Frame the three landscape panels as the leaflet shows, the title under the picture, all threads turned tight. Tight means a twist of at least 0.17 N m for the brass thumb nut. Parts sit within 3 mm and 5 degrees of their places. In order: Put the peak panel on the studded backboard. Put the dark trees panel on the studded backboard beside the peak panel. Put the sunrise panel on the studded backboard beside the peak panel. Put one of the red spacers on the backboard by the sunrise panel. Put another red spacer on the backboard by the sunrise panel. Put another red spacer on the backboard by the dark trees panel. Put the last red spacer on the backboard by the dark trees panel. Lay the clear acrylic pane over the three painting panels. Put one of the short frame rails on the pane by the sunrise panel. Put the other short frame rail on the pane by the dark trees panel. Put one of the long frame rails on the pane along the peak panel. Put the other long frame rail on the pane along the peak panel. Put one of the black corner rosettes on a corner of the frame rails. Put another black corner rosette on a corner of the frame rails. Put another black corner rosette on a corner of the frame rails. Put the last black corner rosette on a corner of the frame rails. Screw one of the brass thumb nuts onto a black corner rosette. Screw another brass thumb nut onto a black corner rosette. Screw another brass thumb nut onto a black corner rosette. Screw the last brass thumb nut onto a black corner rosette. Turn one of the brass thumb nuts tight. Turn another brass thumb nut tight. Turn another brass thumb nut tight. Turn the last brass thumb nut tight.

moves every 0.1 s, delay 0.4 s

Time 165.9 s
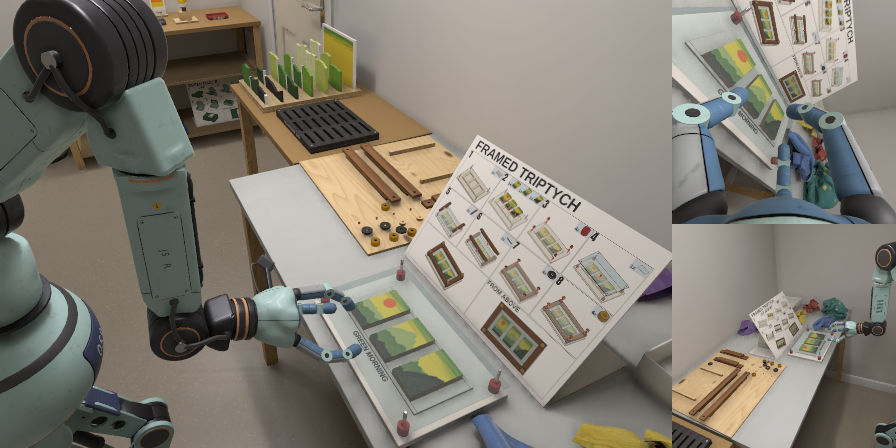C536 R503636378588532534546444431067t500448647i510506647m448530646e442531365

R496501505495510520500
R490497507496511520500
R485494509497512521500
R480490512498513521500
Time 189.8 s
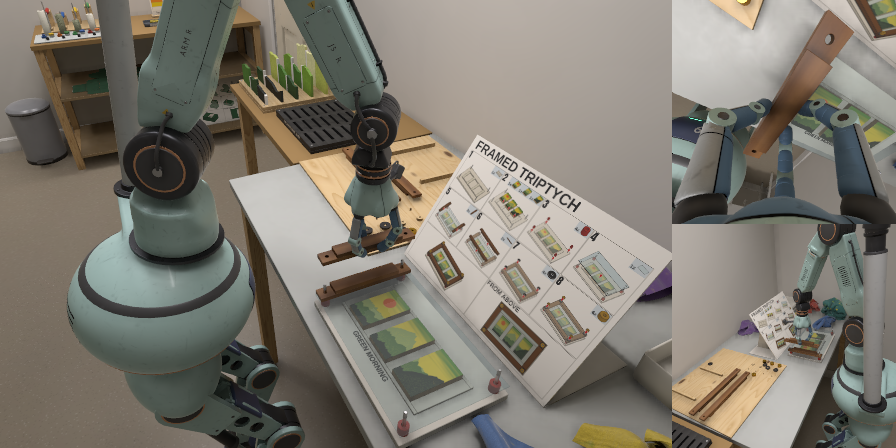C536 R515637421499600504541504409033t500476648i520514648m480514648e468502426

R522502447
R522503449
R523503449499499500500
R522504450
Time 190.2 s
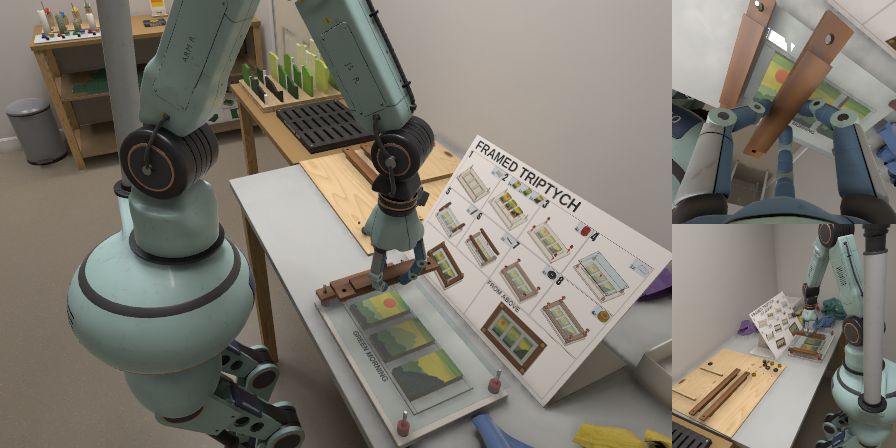C536 R524637398499600505541505409033t500476648i520514648m480514648e475505418

R522506450500500500500
R522507452
R520509455
R515512466
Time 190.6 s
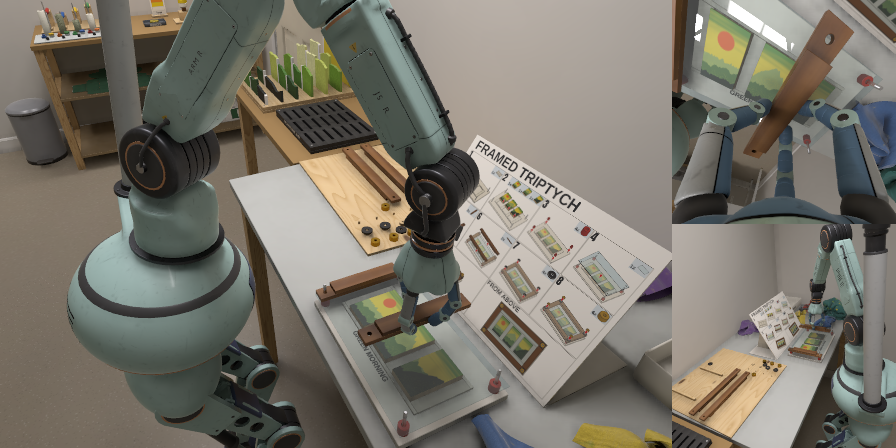C536 R533638376499600505541505409033t500476648i520514648m480514648e483512406

R510512478
R506508489
hold
R500501500
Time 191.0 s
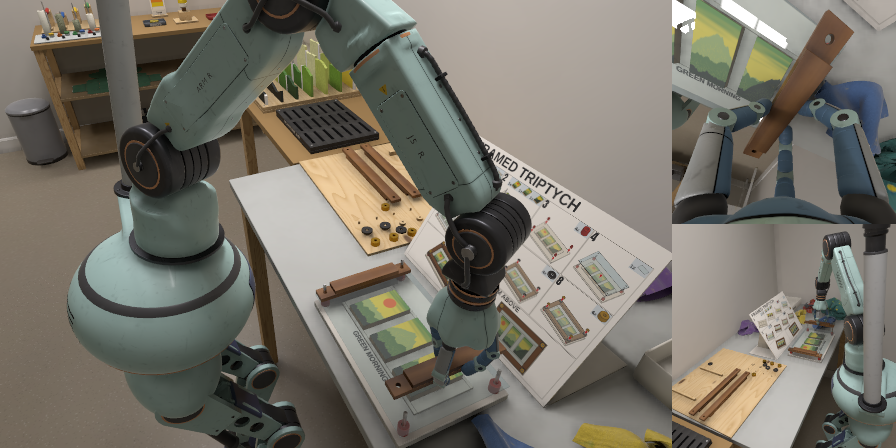C536 R542642356498600505541506409033t500476648i520514648m480514648e491521394

hold
hold
hold
R499500501501499501500
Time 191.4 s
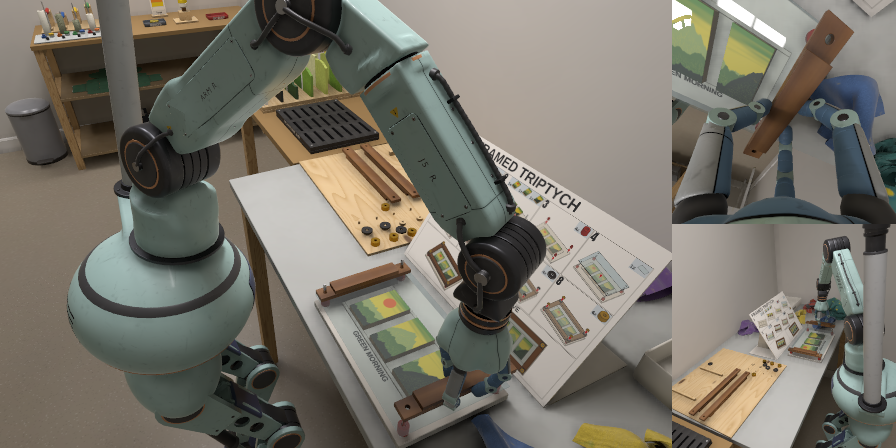C536 R544645351499600505541505409033t500476648i520514648m480514648e494526389

R499501502
R500503502501500501500
R500503501
R500504500
R500506500
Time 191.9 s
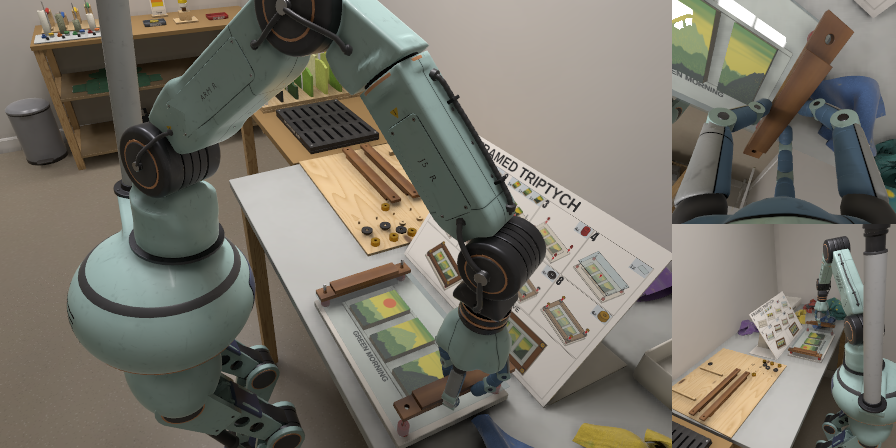C536 R544645352498600506542506409033t500476648i520514648m480514648e494526389

R500507500
R500507500
R500507500
R500507500
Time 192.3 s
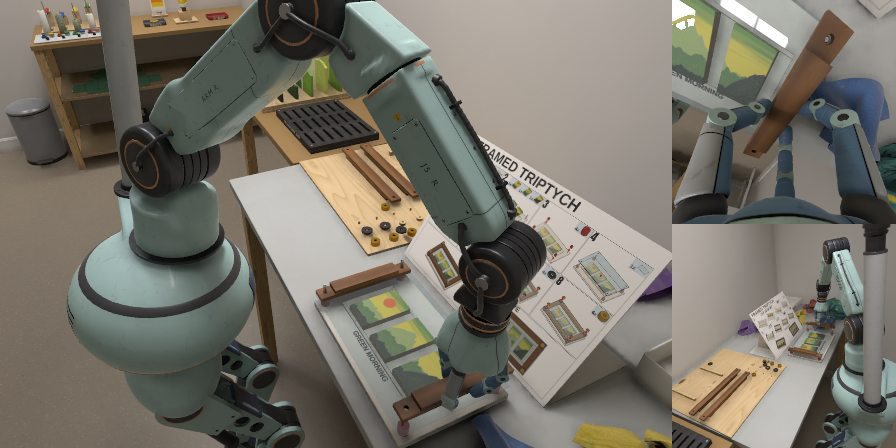C536 R544647352497600506542507409033t500476648i520514648m480514648e495527389

R500505500
hold
hold
R500500500
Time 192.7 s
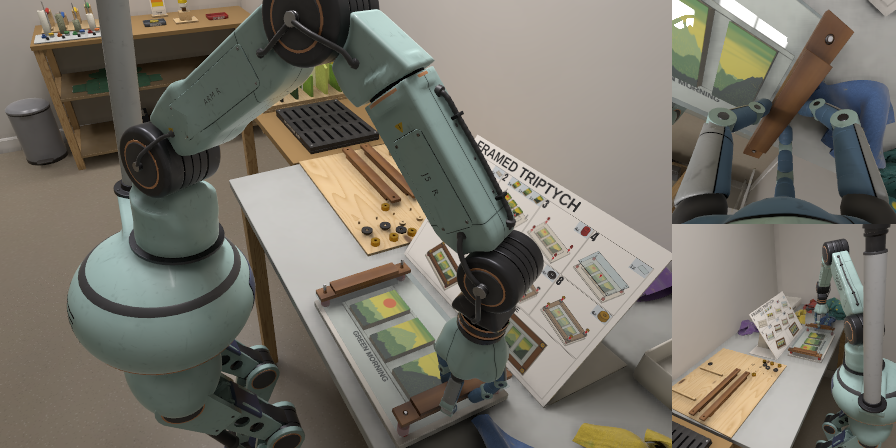C536 R544650352497600506542507409033t500476648i520514648m480514648e496529388

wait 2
R500504500499500499500
R500507500498500499500
R500507501498500499500
R500505501498500499500
R499503501498500499500
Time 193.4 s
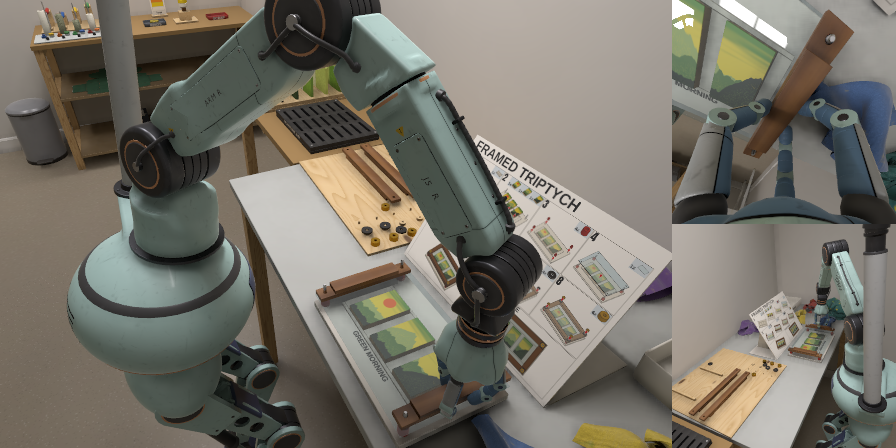C536 R544651352497600506542507409033t500476648i520514648m480514648e496530388

R500502500498500499500
R500501500
hold
hold
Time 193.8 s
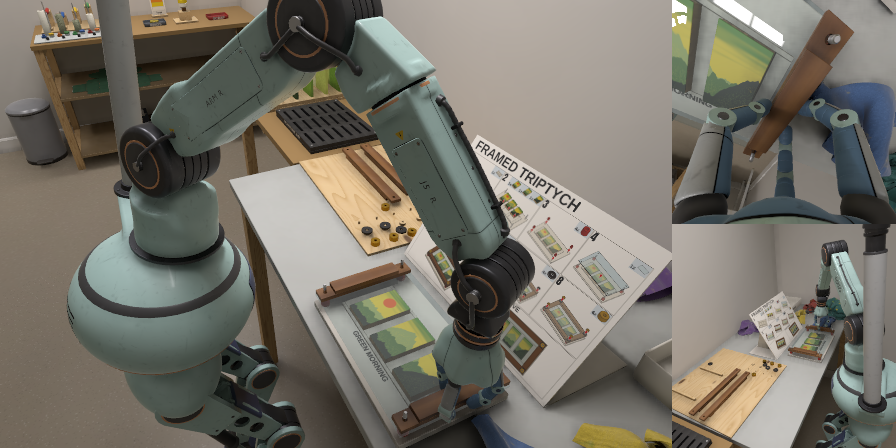C536 R544654352499600503542504409033t500476648i520514648m480514648e497530388

Rt500502499i500498499m500498499
Rt500501500i500499500m500499500
Rt500499500i501500500m499500500
Rt500498500i502501500m498501500
Rt500496499i504502500m496502500
Rt500490498i511504499m489505499
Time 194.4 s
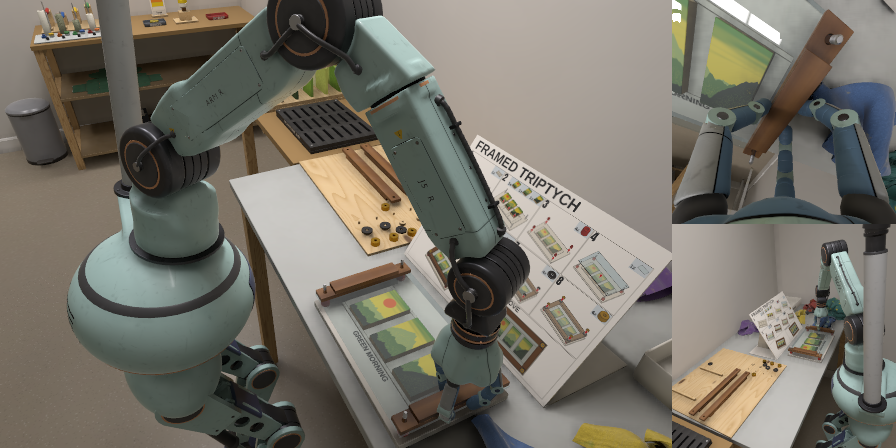C536 R544655352500600502542502409034t500475648i520515648m480514648e497530389

Rt500492498i509503499m491503499
Rt500496499i505501499m495501499
Rm499499500
Rt500501500i500499500
R500499500t500501500
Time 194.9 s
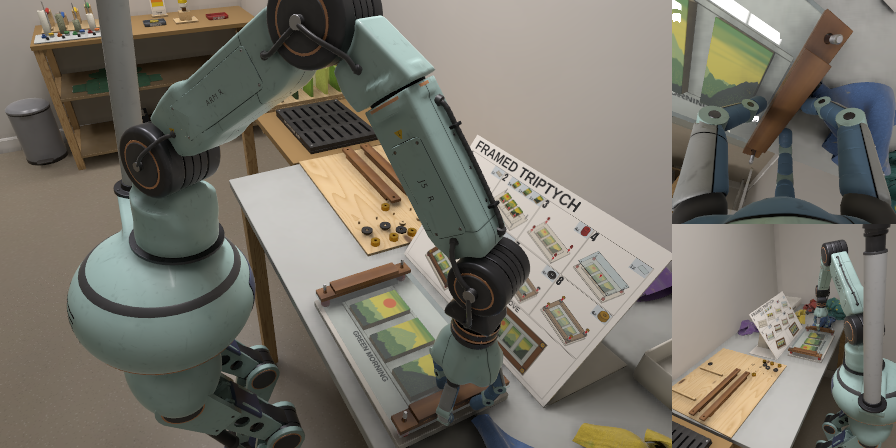C536 R544655352500600502542502409049t500467647i527517647m473518647e497530389

R500494500t500501500
R500489500499500500500
R499488500
R500490501499500500500
R500494500
hold
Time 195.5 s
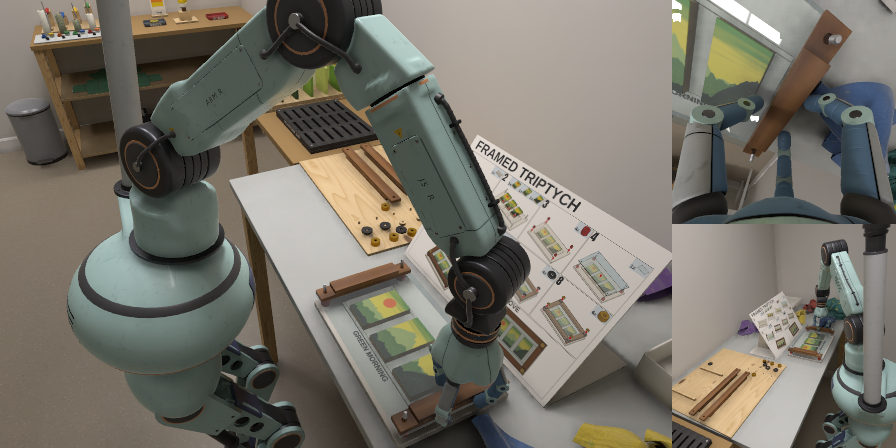C536 R544653352500600502542501409053t500465647i530517647m470518647e497529389

hold
hold
R497496512500497499500t500499500i501500500m499500500
R493492526500494499500
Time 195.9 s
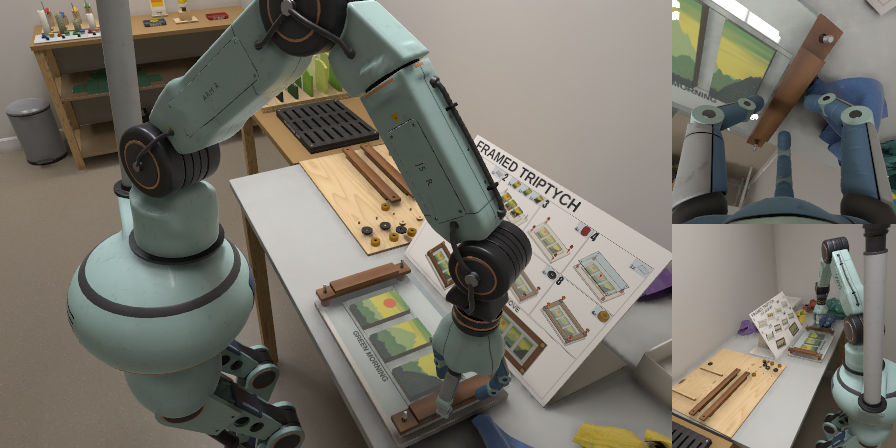C536 R544649352500600500542500409053t500466647i530517647m470518647e495527391

R489491539500492500500
R487493548500489501500
R487496551500487501500
R488497553501487500500
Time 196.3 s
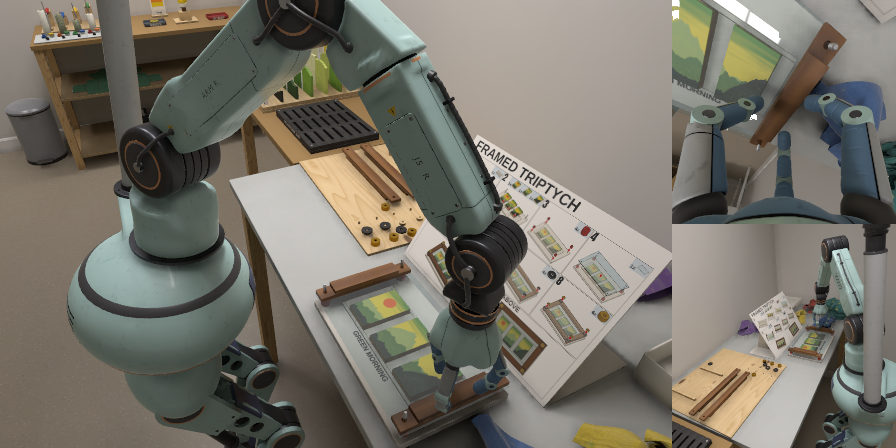C536 R543648356501600500545500410054t500465647i530517647m470517647e494525392

R488497553501487500500
R489497553501487500500
R490498552501487500500
R490499552500487501500
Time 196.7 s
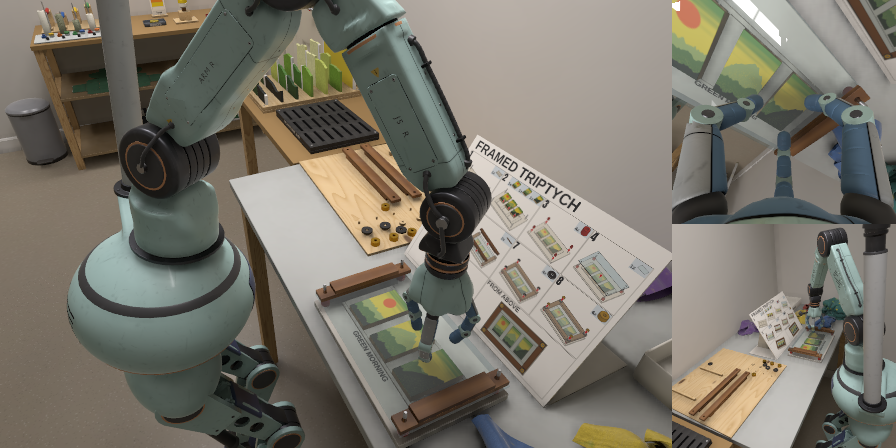C536 R537646377500600499559499419054t500465647i530517647m470518647e490517403

R491499552500488501500
R491500552501488500500
R492500552501487500500
R493500553501487500500
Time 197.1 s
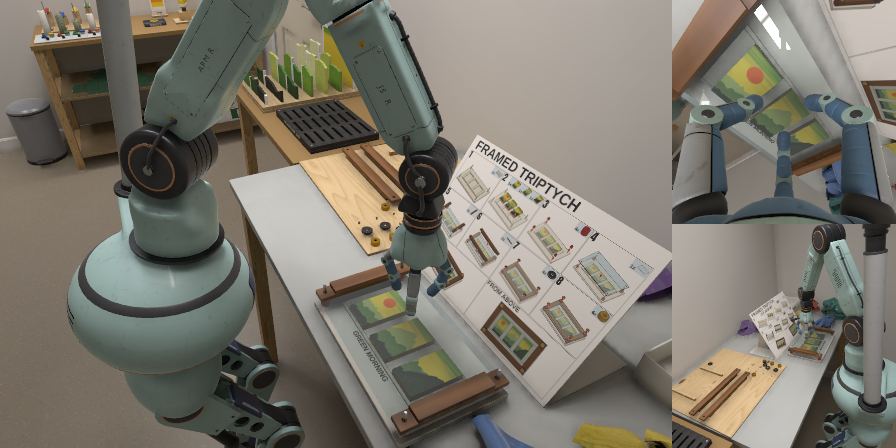C536 R533645400501600500574499433054t500465647i530517647m469518647e485512415

R493500554501487500500
R493500554501487500500
R494501553501487500500
R494501554501487501500
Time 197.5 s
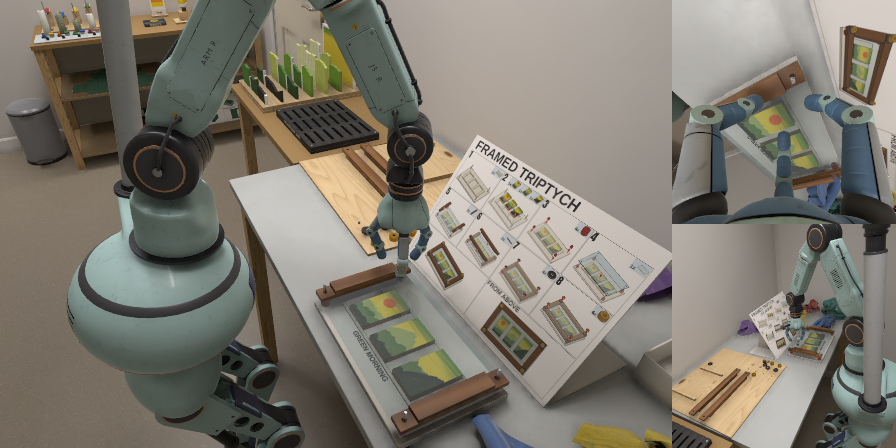C536 R529644423500600499586499448054t500465647i530517647m469518647e482509426

R495501553501488501500
R495502553501488500500
R496502553501487500500
R497502554501487500500
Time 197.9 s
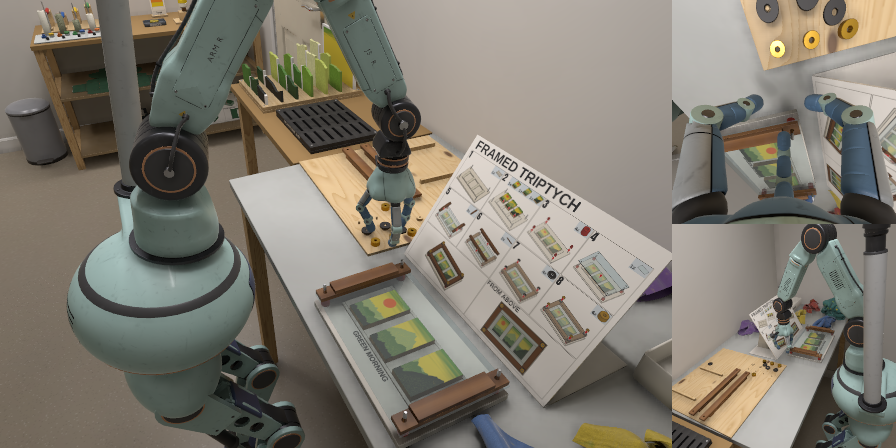C536 R526645447501600499594499466055t500465647i530517647m469518647e480509435

R497503553501487500500
R497503554501487500500
R498503553501488500500
R499504553501487500500
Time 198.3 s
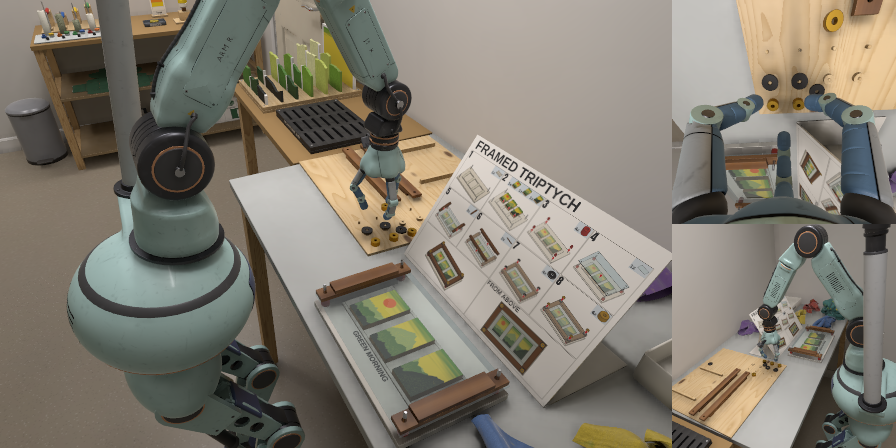C536 R524645470500600499599500485055t500465647i530517647m469518647e480512445

R499505554501487500500
R499506553500487500500
R500507554500487500500
R501508553501487500500
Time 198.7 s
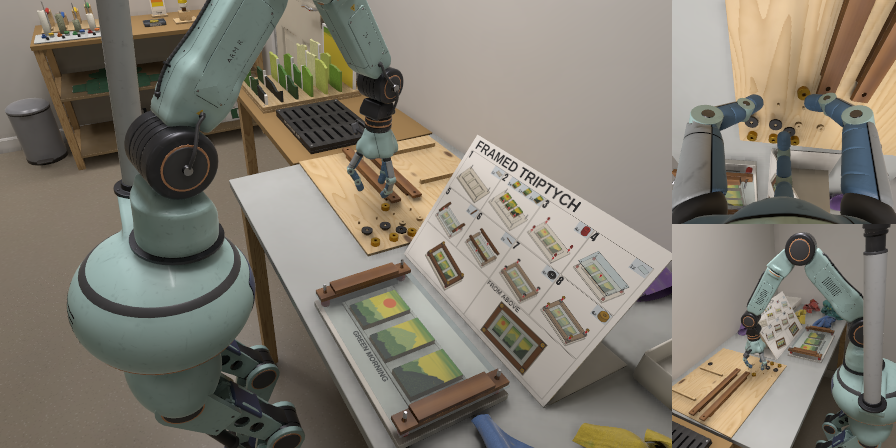C536 R523646494500600500600500505055t500465647i530517647m469518647e481516456

R502509550501488500500
R502511544501489500500
R502512532501492500500
R502512520501496500500
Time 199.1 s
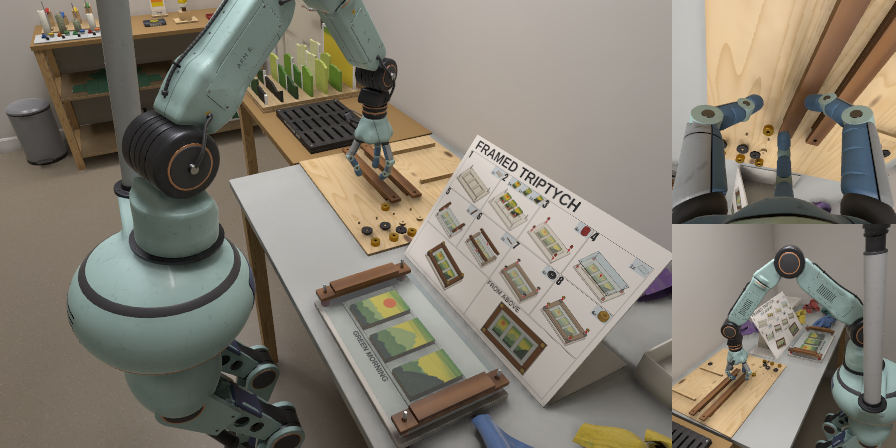C536 R522649518500600499597500525055t500465647i530517647m469518647e482525469

R501508510501498500500
R500503503
hold
hold
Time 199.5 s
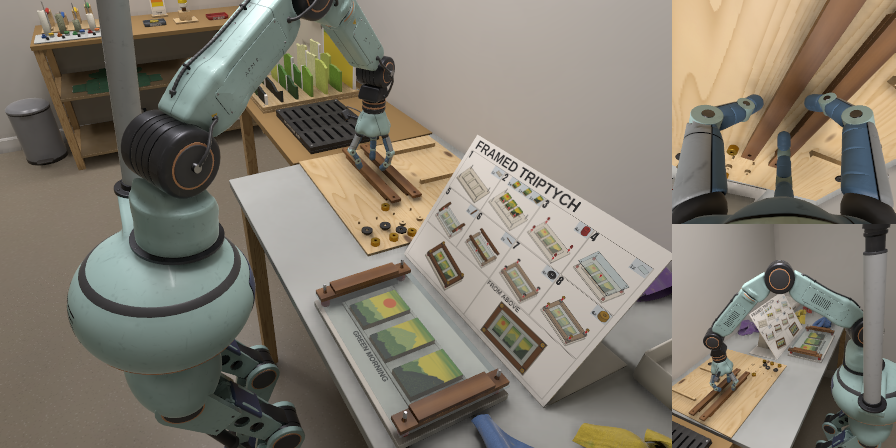C536 R523654535500600500592500538055t500465647i530517647m469518647e484536480

hold
R501505500
R501510500500501500500
R500512499
